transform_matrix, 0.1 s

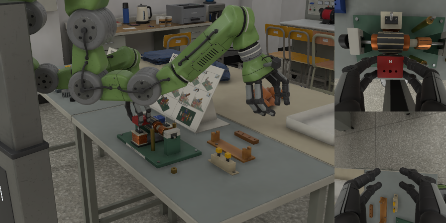R 374 -614 1122, 25 -35 -90, -94 15 -32, 41, tips 19 -29 147, 18 29 147, -18 29 147, -18 -29 147. L 390 -10 921, 15 -3 -99, -20 -98 0, 49, tips 19 33 146, 18 -33 146, -18 -33 146, -18 33 146. Base. Camera -551 -1173 1488, 64 69 -34, 72 -69 -2
right matrix: -0.245 -0.936 0.253 0.374 -0.924 0.147 -0.353 -0.614 0.294 -0.320 -0.901 1.122; gripper: 0.041; thumb: 0.019 -0.029 0.147; index: 0.018 0.029 0.147; middle: -0.018 0.029 0.147; ring: -0.018 -0.029 0.147
left matrix: 0.967 -0.203 0.153 0.390 -0.201 -0.979 -0.032 -0.010 0.156 0.000 -0.988 0.921; gripper: 0.049; thumb: 0.019 0.033 0.146; index: 0.018 -0.033 0.146; middle: -0.018 -0.033 0.146; ring: -0.018 0.033 0.146
base: 0.000 0.000 0.000

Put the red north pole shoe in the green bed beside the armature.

right matrix: -0.245 -0.936 0.253 0.373 -0.924 0.147 -0.354 -0.614 0.294 -0.320 -0.901 1.122; gripper: 0.042; thumb: 0.019 -0.028 0.147
left matrix: 0.967 -0.204 0.155 0.390 -0.201 -0.979 -0.033 -0.010 0.158 0.001 -0.987 0.918; gripper: 0.035; thumb: 0.019 0.009 0.139; index: 0.018 0.003 0.133; middle: -0.018 0.003 0.133; ring: -0.018 -0.002 0.133
